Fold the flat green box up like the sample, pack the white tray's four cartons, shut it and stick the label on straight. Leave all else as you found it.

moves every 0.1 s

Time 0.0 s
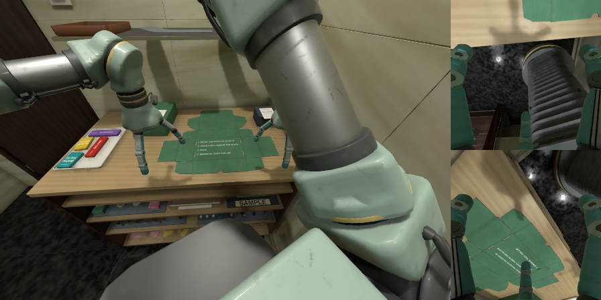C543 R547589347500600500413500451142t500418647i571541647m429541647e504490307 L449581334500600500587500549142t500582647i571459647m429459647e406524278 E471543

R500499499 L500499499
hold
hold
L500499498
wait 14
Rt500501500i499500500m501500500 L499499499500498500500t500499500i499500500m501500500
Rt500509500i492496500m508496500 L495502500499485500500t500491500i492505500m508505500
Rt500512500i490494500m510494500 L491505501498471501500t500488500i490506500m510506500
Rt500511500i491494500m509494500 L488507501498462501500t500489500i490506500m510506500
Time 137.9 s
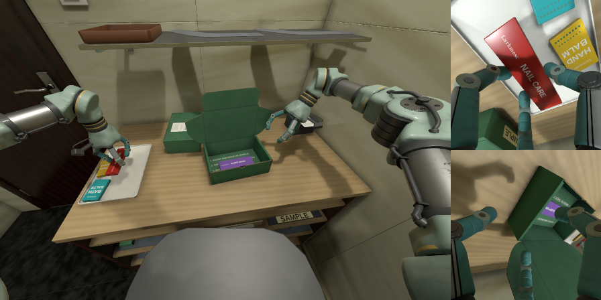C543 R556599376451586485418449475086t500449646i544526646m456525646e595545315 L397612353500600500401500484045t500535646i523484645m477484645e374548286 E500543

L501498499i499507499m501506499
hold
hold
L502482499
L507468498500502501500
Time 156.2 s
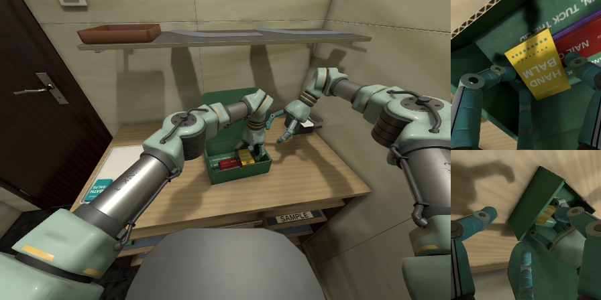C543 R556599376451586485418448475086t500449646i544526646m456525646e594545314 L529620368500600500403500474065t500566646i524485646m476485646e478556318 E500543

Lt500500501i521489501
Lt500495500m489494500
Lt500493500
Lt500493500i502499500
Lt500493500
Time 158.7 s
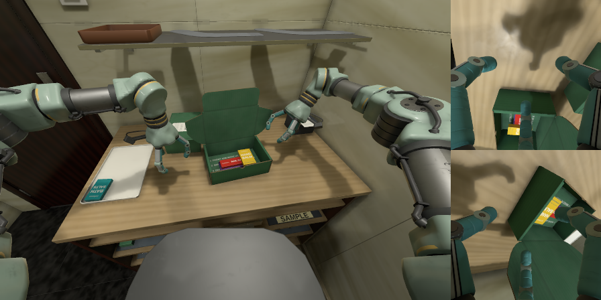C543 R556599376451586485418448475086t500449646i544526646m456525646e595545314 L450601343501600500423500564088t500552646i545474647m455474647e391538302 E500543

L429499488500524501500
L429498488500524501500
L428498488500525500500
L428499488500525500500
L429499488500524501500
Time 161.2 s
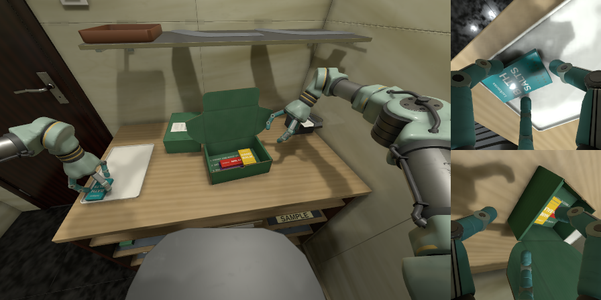C543 R556599376451586485418449475086t500449646i544526646m456525646e595545315 L383625333500600500495500600069t500543646i537479646m463479646e363549267 E500543

L507501500t500503501
L506501499
L503501499
L500501499
hold
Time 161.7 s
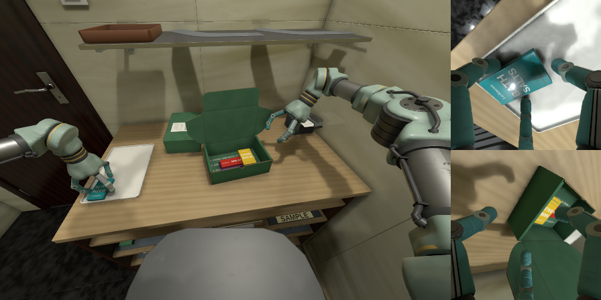C543 R556599376451586485418449475086t500449646i544526646m456525646e595545315 L385626333500600500495500600077t500546647i540477646m460477646e363550268 E500543

hold
hold
Lt500496500i496502501m504502501
Lt500495500
Lt500495500i496502500m504503500
Lt500495500i495503500m504503500
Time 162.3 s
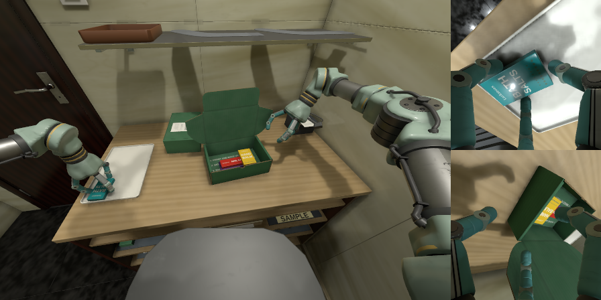C543 R556599376451586485418449475086t500449646i544526646m456525646e595545315 L384626333500600500495500600069t500542647i537478647m463478647e363550268 E500543

Lt500495500m505503500
Lt500495500i496503500
Lt500494500i495503500m505502500
Lt500497499i496502499m504502499
Lt500495498i491504498m508505498
Lt500494498i490505497m509506497
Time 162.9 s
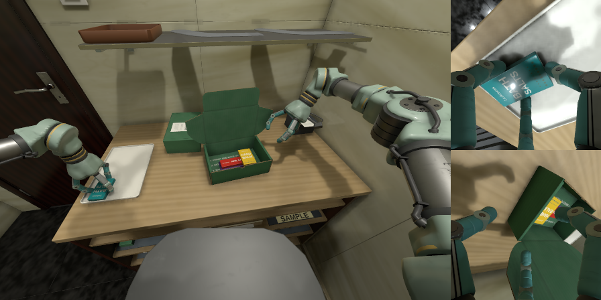C543 R556599376451586485418449475086t500449646i544526646m456525646e595545315 L384626333500600500495500600060t500537647i534481647m466481647e363550268 E500543

Lm509505498
Lm509504498
Li492504498
L501495498500501500500
L500491498
L500484498
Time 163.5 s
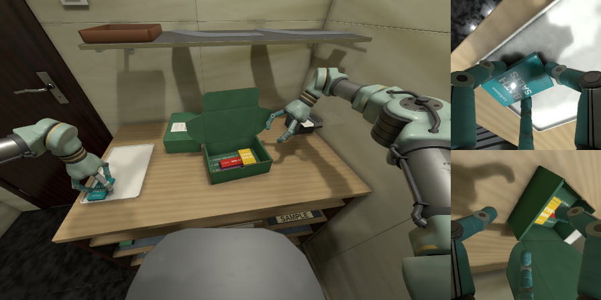C543 R556599376451586485418449475086t500449646i544526646m456525646e595545315 L384626333500600500495500600059t500537646i533481646m467481647e363550267 E500543

L501476499
L501466499
L501461499
L501471499
hold
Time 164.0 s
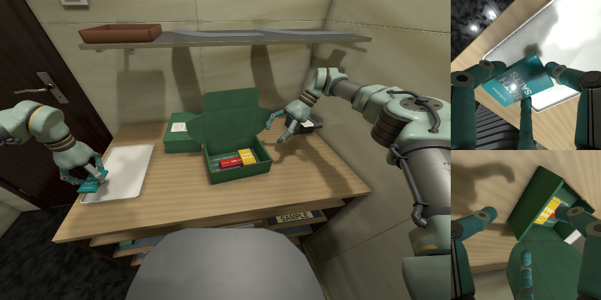C543 R556599376451586485418449475086t500449646i544526646m456525646e595545315 L384612333500600500496500600059t500537646i533481646m467481647e363546265 E500543

L501496499
hold
hold
L503482499
L508467500
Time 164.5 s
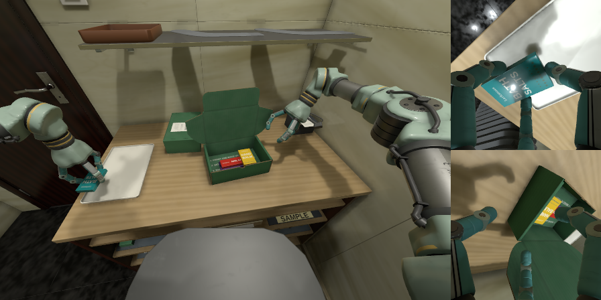C543 R556599376451586485418449475086t500449646i544526646m456525646e595545315 L384611333500600500495500600059t500537646i533481646m467481647e363545265 E500543

L527465503501499500500
L547476506500497500500e513484524
L564488508500497500500e518485533
L571494510500497500500
L573498509500496500500
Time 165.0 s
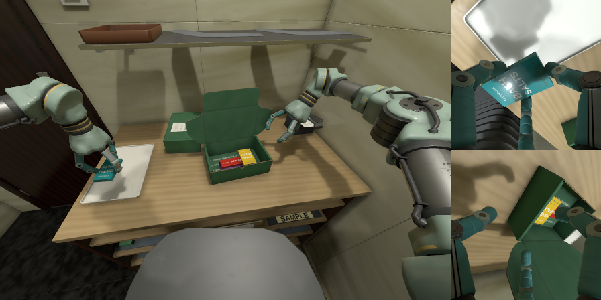C543 R556599376451586485418449475086t500449646i544526646m456525646e595545315 L406601336500600500492500600059t500537646i533481646m467481647e369538276 E500543

L573498509500496500500i491503498m510503498
L572498509500496500500
L572498509500497499500
L572499509500496499500
L572499509500496499500
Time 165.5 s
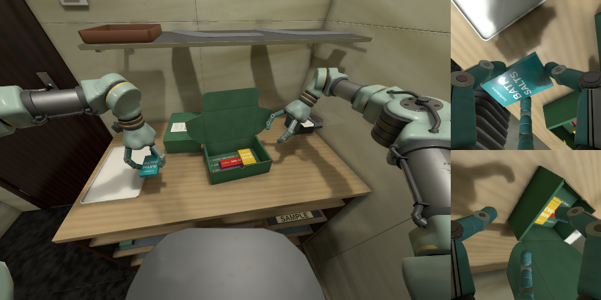C543 R556599376451586485418449475086t500449646i544526646m456525646e595545315 L440601341500600500486500599059t500536646i533481646m467481647e385536297 E500543

L572498510500496500500
L572498510500497500500
L571498513501497499500
L570499516501496499500
L568498522501496499500
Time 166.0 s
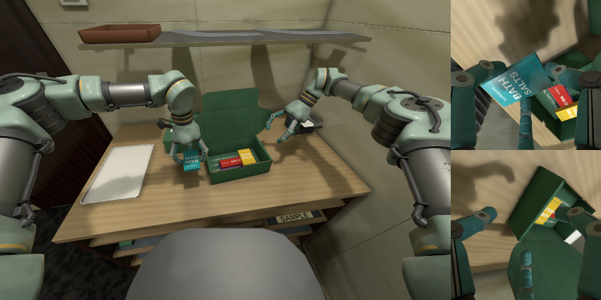C543 R556599376451586485418449475086t500449646i544526646m456525646e595545314 L471600346500600500481500598059t500536646i533481646m467481647e411536314 E500543

L566499526500497500500
L561502527500497500500
L554508525500497500500
L538521518501498499500
L521533510
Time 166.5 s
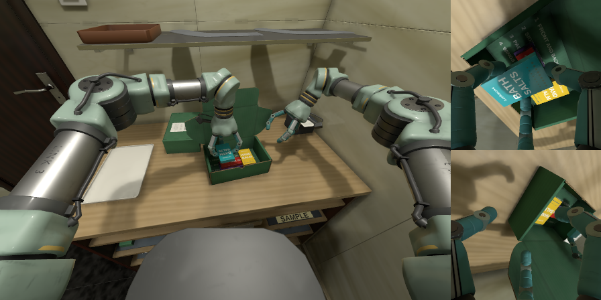C543 R556599376451586485418448475086t500449646i544526646m456525646e594545314 L501604359499600499475501597059t500536646i533481646m467481647e441539322 E500543

L506537504
L500533501
L498526500
L498519498
L499510498
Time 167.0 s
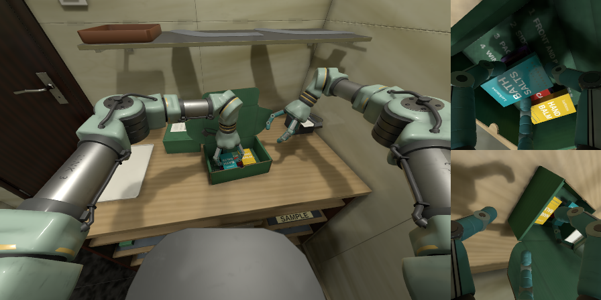C543 R556599376451586485418449475086t500449646i544526646m456525646e595545314 L503619360500600500475500597059t500536646i533481646m467481647e444549324 E500543

hold
hold
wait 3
L498498499
L497498498
hold
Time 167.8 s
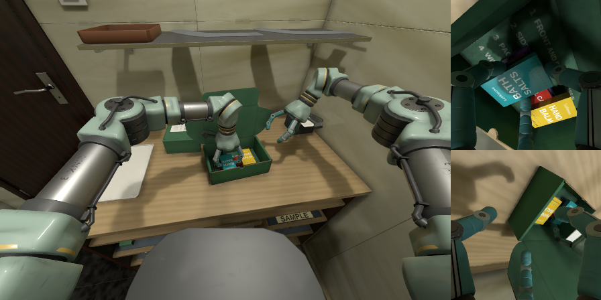C543 R556599376451586485418448475086t500449646i544526646m456525646e595545314 L503620360500600500475500597059t500536646i533481646m467481647e443550324 E500543

hold
hold
L500499499t500497499i492502498m507503498
Lt500499500i497501500m502501500
L499499499t500501500i501500500m499500500
Lt500502500i502499500m498499500
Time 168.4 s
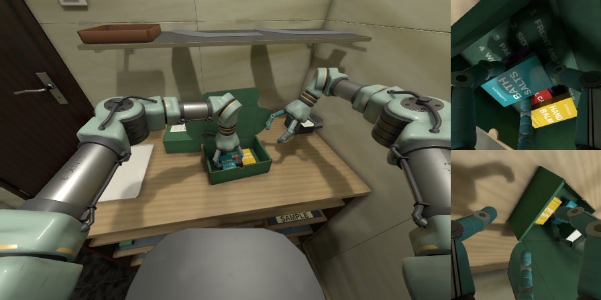C543 R556599376451586485418448475086t500449646i544526646m456525646e595545314 L503620360500600500475500597060t500537646i534480647m466481647e443550324 E500543

Lt500503500i503498500m498498500
Lt500504500i504498500m497498500
Lt500512500i509495500m491494500
Lm492495500
hold
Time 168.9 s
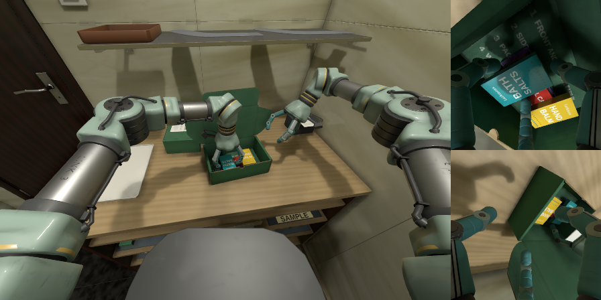C543 R556599376451586485418448475086t500449646i544526646m456525646e595545314 L503620360500600500475500597079t500548646i542476647m459476647e443550324 E500543

hold
L499497499
L499487498
L499475498
L499462498
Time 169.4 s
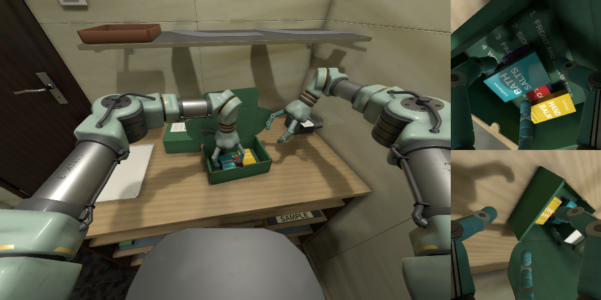C543 R556599376451586485418448475086t500449646i544526646m456525646e595545314 L503616360500600500475500597085t500550646i544475647m456474647e443547323 E500543

L496455497501498499500
L486457495503496494500
L476466492506493489500
L468479490507491485500
R496499496501498500500 L466488489508490484500
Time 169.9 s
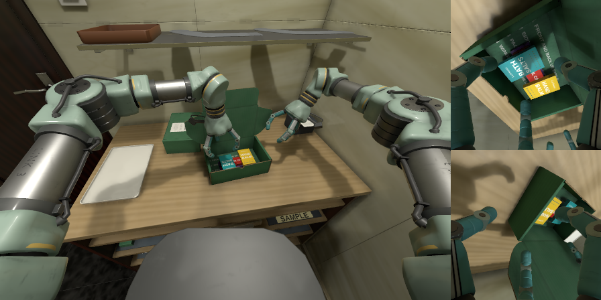C543 R556599376451586485418448475086t500449646i544526646m456525646e594545314 L497600358509599506469497595085t500550646i544475647m456474647e426539320 E500543

R487500486504490498500 L466493489508490484500
R476501475507481497500 L468494489508490484500
R468500468509476496500 L468494489507490484500
R467500467509475496500 L467494489507490484500
R467500467510474496500 L467494489508490484500
